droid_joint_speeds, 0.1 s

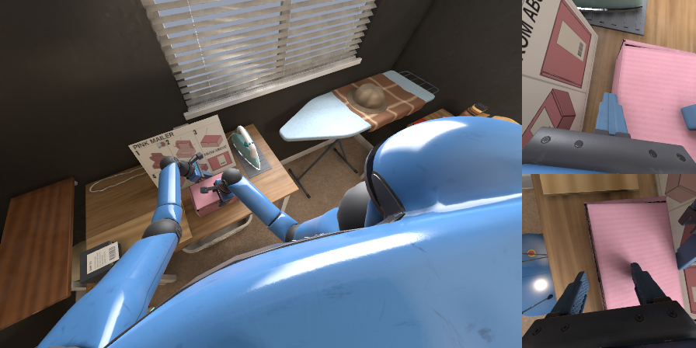R joints -22 3 101 14 -84 110, 477 2 93, 22 34 -91, 97 1 24, 68. L joints -9 34 49 33 -79 95, 622 6 75, 1 -55 -84, -100 -2 0, 0. Torso joints 710. Base. Camera 91 -30 861, 46 -23 -86, -44 -90 0

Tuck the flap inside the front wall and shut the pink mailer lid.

[0.01, -0.04, -0.06, 0.01, 0.10, -0.03, 0.26, 0.00, 0.00, 0.00, 0.00, 0.00, 0.00, 1.00, 0.000, 0.000, 0.000, 0.00]
